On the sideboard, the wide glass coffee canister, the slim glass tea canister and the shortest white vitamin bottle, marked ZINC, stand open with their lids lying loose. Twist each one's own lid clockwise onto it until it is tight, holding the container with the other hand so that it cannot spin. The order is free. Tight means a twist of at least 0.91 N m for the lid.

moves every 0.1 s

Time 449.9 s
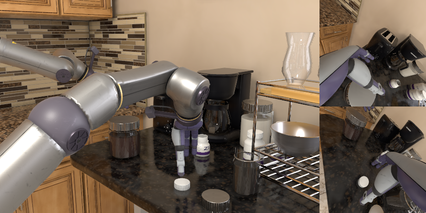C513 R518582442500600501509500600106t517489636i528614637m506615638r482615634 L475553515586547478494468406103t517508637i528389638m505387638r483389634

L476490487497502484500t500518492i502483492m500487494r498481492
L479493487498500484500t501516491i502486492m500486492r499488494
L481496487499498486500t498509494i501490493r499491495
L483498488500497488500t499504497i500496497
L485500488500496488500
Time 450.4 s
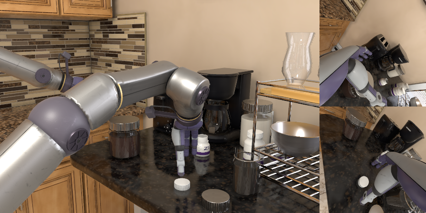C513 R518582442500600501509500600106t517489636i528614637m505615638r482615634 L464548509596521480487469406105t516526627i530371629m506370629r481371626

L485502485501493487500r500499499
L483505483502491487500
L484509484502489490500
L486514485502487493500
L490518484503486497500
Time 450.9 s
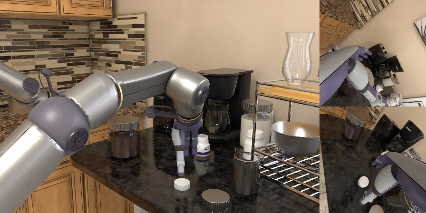C513 R518582442500600500509500600106t517489636i528614637m506615638r482615634 L455552502600504501502475403105t516526627i530371629m505370629r481370625

L492521485504485501500
L495524486504485505500
L498525488504486508500
L501526489504487511500
L503525490504487512500
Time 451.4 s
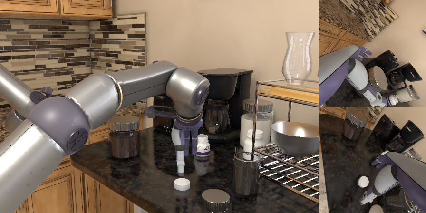C513 R518582442500600500509500600106t517489636i528614637m505615638r482615634 L452566496594516529531486406105t516526627i530371629m505370629r481370625

L505524491503488513500
L506523492503489514500
L505520494502491512500
L505517495502492510500
L503510497501495506500
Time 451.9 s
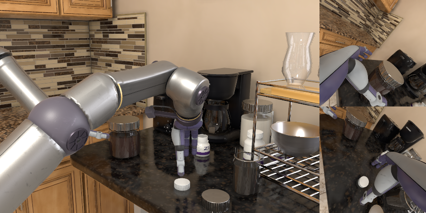C513 R518582442500600500509500600106t517489636i528614637m506615638r482615634 L454577493582534547550500413105t516526627i530371629m506370629r481370625

hold
hold
hold
hold
L505504502t500498501i500502501m500502501r500502502
L511508505t500497502i500504502
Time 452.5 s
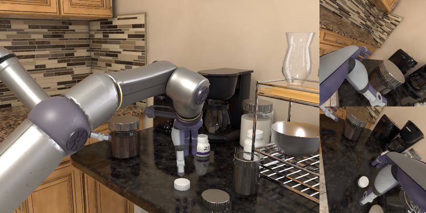C513 R518582442500600500509500600106t517489636i528614637m506615638r482615634 L455579494581534547550500413105t516525628i530372629m505371630r481371626

L518512509t500499501i500502501
L521514511t501498501i500503501m500501500
L521513511t501500500i500499500
L519510510
L518508510
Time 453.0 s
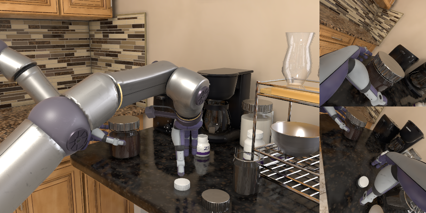C513 R518582442500600500509500600106t517489636i528614637m506615638r482615634 L466585500581534547550500413105t517524629i530373630m506373630r481372627

L518507510
L517507510
L516507510t500499501i499505503m500501502r500504502
L513505508t500496503i499507504m500504503r501506504
L509503505i499507504m500504503
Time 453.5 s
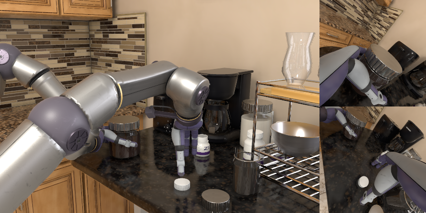C513 R518582442500600500509500600106t517489636i528614637m506615638r482615634 L474588505581534547550500413105t517522631i529377633m506375632r482377630

L504502502t500496502i500501500m500505503r501505503
Lm500505503r501506503
Lt500503498m500505503r501506503
Lm500505503r500505502
L500500500m500505502r500505501
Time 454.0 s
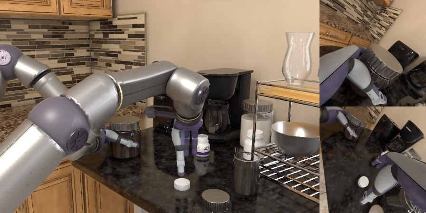C513 R518582442500600500509500600106t517489636i528614637m505615638r482615634 L475589505582534547550500413105t517522630i529378633m506383637r482385634

Li500499500m500505501r500505500
Lm500505501r500505500
Lm500506500r500499500
Lm500505500
Lt500499500i500502501m500499500r500501500
Lt500488504i499508502m500503500
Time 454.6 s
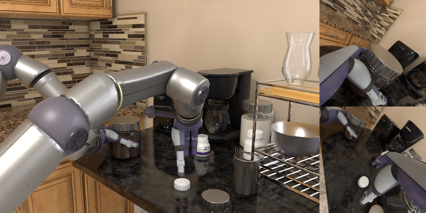C513 R518582442500600500509500600106t517489636i528614637m506615638r482615634 L475589505582534547550500413105t517523630i529377633m505388638r483386634

Lt500477506i499513504m500507500r500504501
Lt500470506i499517504m500510500r500505501
Li499514504m500510501
Lt500479503i499516504m500512500r500505501
Li499516504m500513500
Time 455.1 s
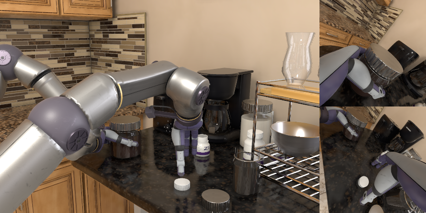C513 R518582442500600500509500600106t517489636i528614637m506615638r482615634 L475589505582534547550500413105t517508635i529382634m505389638r483388634

Lt499481502i499518505m500514500
Li499517505
hold
L500497501i499520505
L501494501i499519505
L503489504
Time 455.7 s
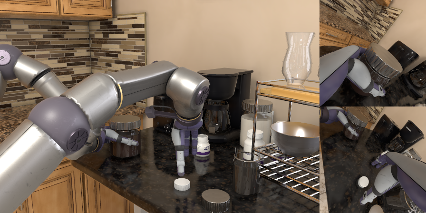C513 R518582442500600500509500600106t517489636i528614637m505615638r482615634 L475588505581534547550500413105t517508636i529378633m505387638r483386634

L508486507
L516487515t498483501i499521506
L524491523
L529495528
L532497530
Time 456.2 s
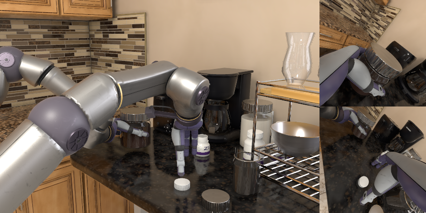C513 R518582442500600500509500600106t517489636i528614637m505615638r482615634 L485583514582534547550499413105t517507636i529377633m505387637r483386634

L533499531
L531500530
L526502525t497484501i498522506
L519505519
L512508511
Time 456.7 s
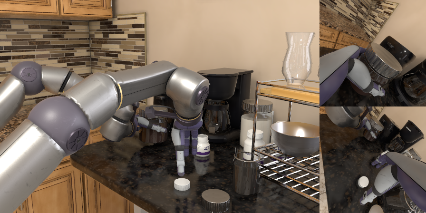C513 R518582442500600500509500600106t517489636i528614637m505615638r482615634 L500585529582534547550499413105t516507636i529378633m506387637r483386633

L506509504
L501507501
L500506501t498490502i499517505m500513501r501506501
L500503500t500496501i500506502m500504501r500502501
Lt500499500i500499500m500499500r500499500
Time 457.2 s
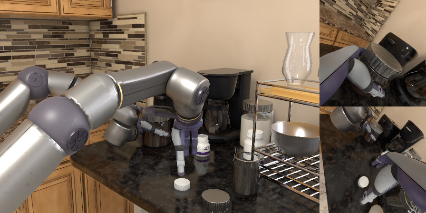C513 R518582442500600500509500600106t517489636i528614637m506615638r482615634 L502589530582534547550499413105t515510635i529378633m506387638r482385633

L500500499500500501500t501499501i500498499m500499500
Li500499499m500498500r500498500
Lt501499501i500499499m500498500r500498499
Lt501502499i501496496m500495497r499495497
Lt501511494i501492492m500489493r499491494
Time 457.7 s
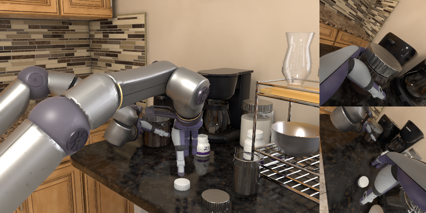C513 R518582442500600500509500600106t517489636i528614637m506615638r482615634 L502589530582534547550500413105t516513635i530374631m506383637r482382633

Lt499516491i501489490r499491495
Lt499510495i501495496r499495497
Lt500501498i500500501m500499499
L500500500t501497501i499504504
Li499505504
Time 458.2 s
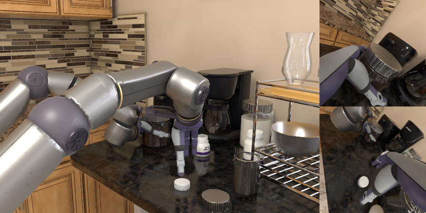C513 R518582442500600500509500600106t517489636i528614637m505615638r482615634 L502589530581534547550500413105t516524629i531366625m505373631r481373627

Li499505504
L499500500i499505503
L495498497i499504503
L489495494i500503502
L482490489
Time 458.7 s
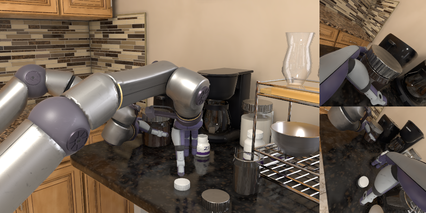C513 R518582442500600501509500600106t517489636i528614637m506615638r482615634 L499588529581534547550500413105t516523629i530373630m506373631r481373627

L475488485i500501501
L470487481
L469488479
L468489474500501500500
L473492470500503501500t500498501i500503502m500502502r500503502
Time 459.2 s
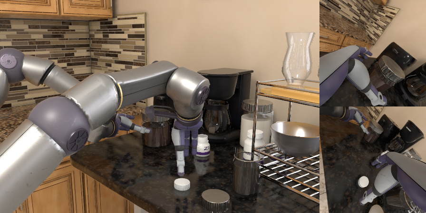C513 R518582442500600500509500600106t517489636i528614637m506615638r482615634 L485581520582534547550500413105t516523629i530374631m505373631r481373627

L489494465499507502500t500492504i499508505m500508505r501508505
L507497461499511502500t500491505m500506504r501505504
L519499457499514503500t500493502i500503501m500501500r500504503
L526500458499515503500t500503498i500502501m500501501r500502501
L533501464499515503500t500500501i500504502m500504503r500505502
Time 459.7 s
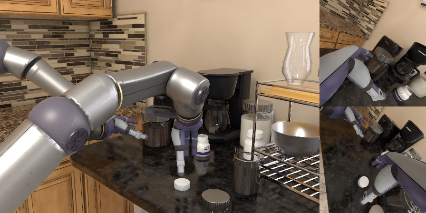C513 R518582442500600500509500600106t517489636i528614637m505615638r482615634 L486579499587538531534500406105t516514634i529381635m505378634r482380632

L540504473499515503500t500500501m500504503
L546506486499513503500t501496502m500504502
L549507497499510502500t501492502i500503501m500503501
L548508506t500484504i499508503m500506501
L545507510500502500500t500499501i500499500m500501500
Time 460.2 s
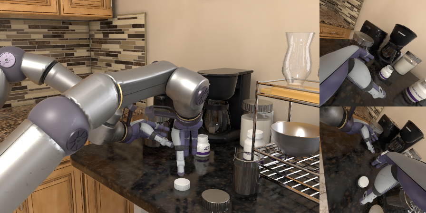C513 R518582442500600500509500600106t517489636i528614637m506615638r482615634 L512583489590542510512500401105t517508636i528388638m506385638r482384634

L535506510m500499500
L523504508
L511502505
hold
hold
